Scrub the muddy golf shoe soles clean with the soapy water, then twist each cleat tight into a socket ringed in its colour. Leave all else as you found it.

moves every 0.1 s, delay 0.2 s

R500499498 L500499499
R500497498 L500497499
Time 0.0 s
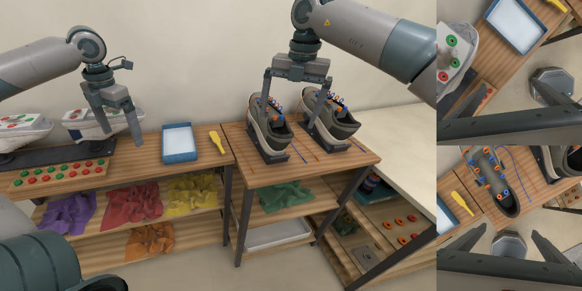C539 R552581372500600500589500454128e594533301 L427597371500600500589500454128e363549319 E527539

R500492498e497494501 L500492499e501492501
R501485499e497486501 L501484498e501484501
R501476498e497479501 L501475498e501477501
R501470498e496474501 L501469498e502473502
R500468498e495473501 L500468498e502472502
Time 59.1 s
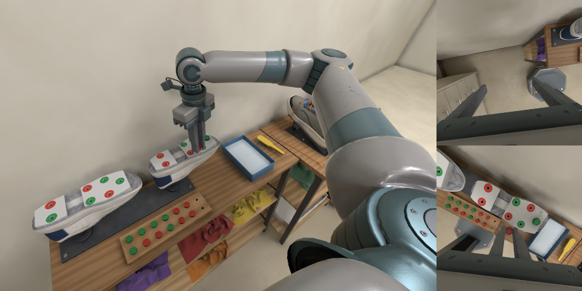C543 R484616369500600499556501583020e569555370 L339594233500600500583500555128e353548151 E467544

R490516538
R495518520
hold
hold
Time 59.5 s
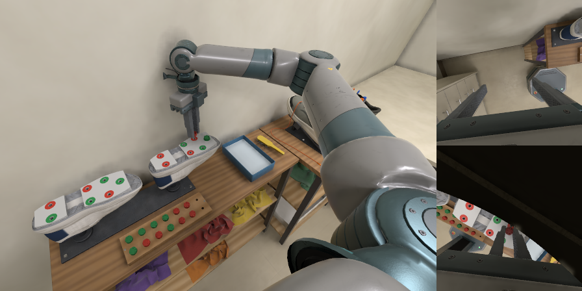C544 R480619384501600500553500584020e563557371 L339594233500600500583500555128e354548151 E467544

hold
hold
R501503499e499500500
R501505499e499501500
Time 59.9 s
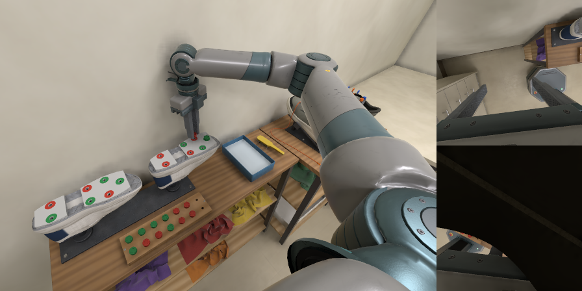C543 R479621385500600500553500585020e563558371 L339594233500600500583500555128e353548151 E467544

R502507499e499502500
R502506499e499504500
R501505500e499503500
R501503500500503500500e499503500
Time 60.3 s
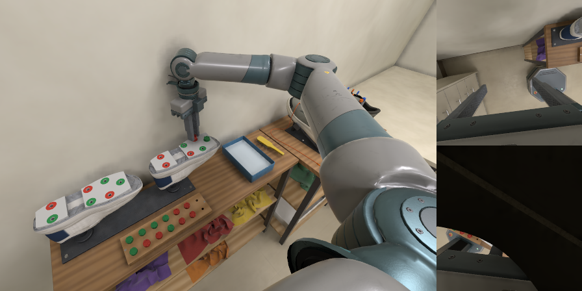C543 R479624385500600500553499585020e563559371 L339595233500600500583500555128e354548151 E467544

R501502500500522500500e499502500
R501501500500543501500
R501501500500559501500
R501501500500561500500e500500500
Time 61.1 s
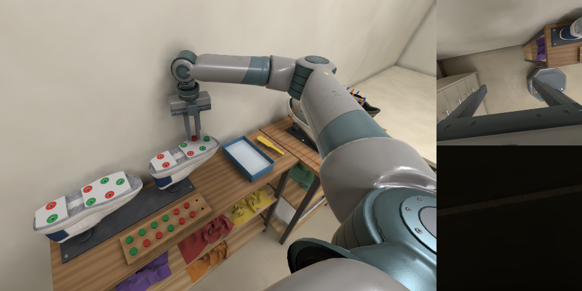C543 R479624385500600500597500524020e563559371 L339595233500600500583500555128e353548151 E467544

hold
hold
R501500500500500500510
R501500500500500501508
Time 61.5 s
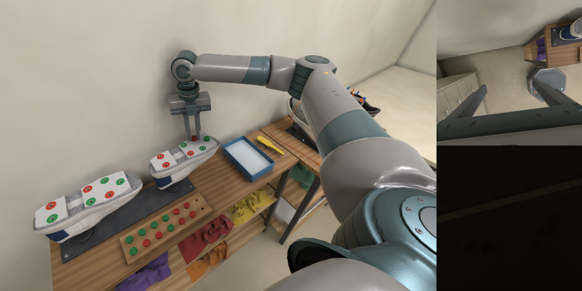C543 R479624385500600500598500521020e563559371 L339595233500600500583500555128e353548151 E467544

hold
hold
R501499499500488500500
R501499500500467500500
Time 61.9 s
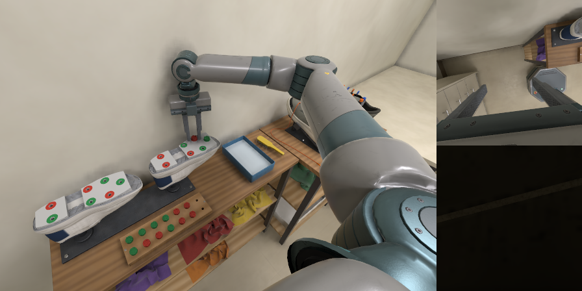C544 R479625385500600500598500521028e564559371 L339595233500600500583500555128e354548151 E467544

R501499500500448500500
R501499500500437500500
R501499499500445500500e499499500
R501499499500465500500
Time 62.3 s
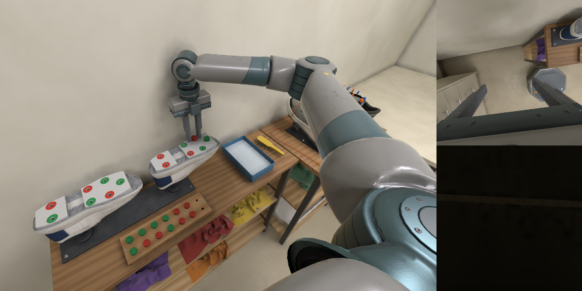C543 R479625385500600500576500565028e563560371 L339595233500600500583500555128e354548151 E467544

hold
hold
hold
hold
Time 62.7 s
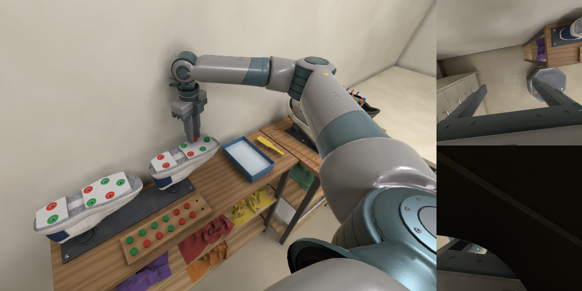C543 R479625385500600500553500585028e563560371 L339596233500600500583500555128e354548151 E467544

R501499500500500500472
hold
hold
hold
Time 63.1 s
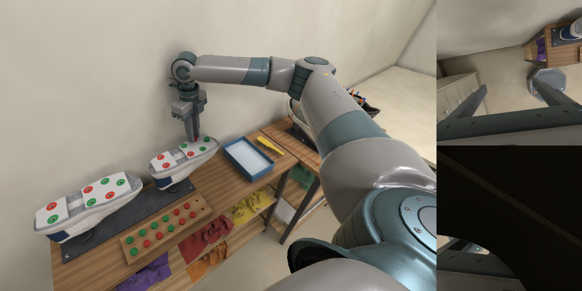C543 R479625385500600500553500585021e563560371 L339596233500600500583500555128e354548151 E467544

R502499500501504500500
R502499500501522500500
R502500500500543500500
R502500500500559500500e500501500
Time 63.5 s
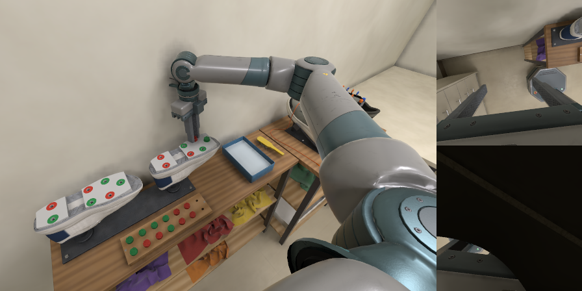C543 R479625385500600500559500581020e563560371 L339596233500600500583500555128e354548151 E467544

R502500500500562500500
R501500500500545500500
R501499499500524500500
hold
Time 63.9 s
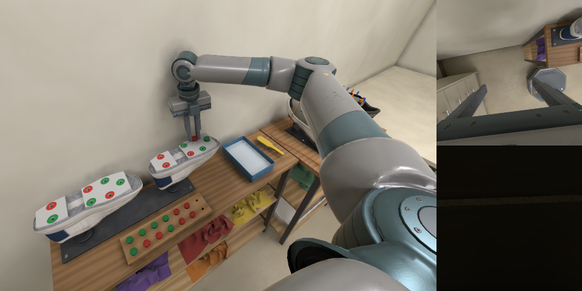C543 R479625385500600500596500529020e563560371 L339595233500600500583500555128e354548151 E467544

R501499499
hold
hold
hold
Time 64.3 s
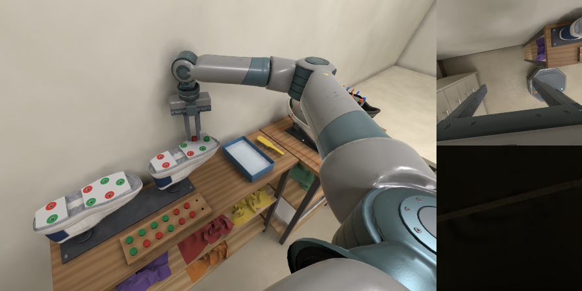C544 R479625385500600500598500522020e563560371 L339595233500600500583500555128e353548151 E467544

hold
hold
R501499498
hold
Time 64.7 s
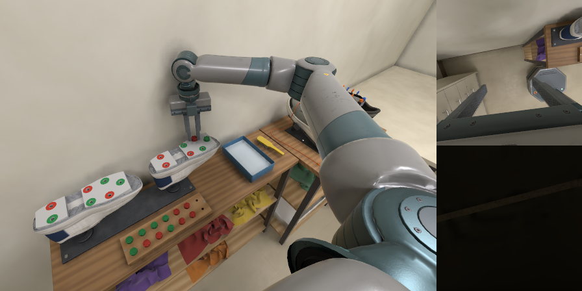C544 R479625385500600500598500522020e563560371 L339595233500600500583500555128e354548151 E467544

hold
R501499498500500500510
R501499498500500500507
R501499499500497500500
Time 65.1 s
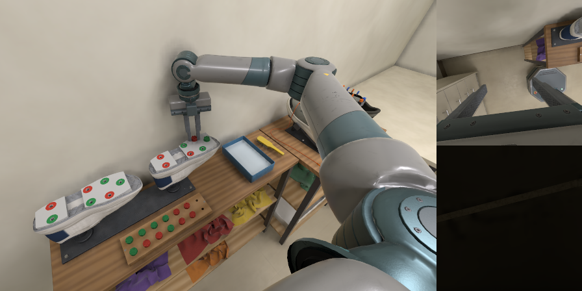C544 R479625385500600500598500522031e563560371 L339595233500600500583500555128e354548151 E467544

R501499500500478500500
R501499500500457500500
R501499500500441500500e499499500
R502499500500439500500
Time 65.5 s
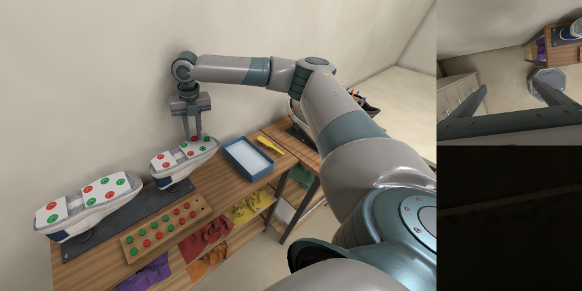C543 R479625385500600500591500542027e563560371 L339595233500600500583500555128e354548151 E467544

R502499500500455500500
hold
hold
hold
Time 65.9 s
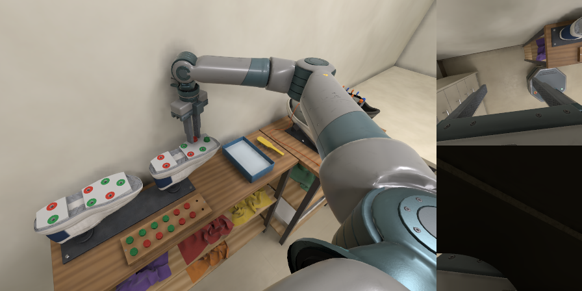C543 R479625385500600500555500584027e563561371 L339596233500600500583500555128e354548151 E467544

hold
R501499499
R501499499500500500472
hold
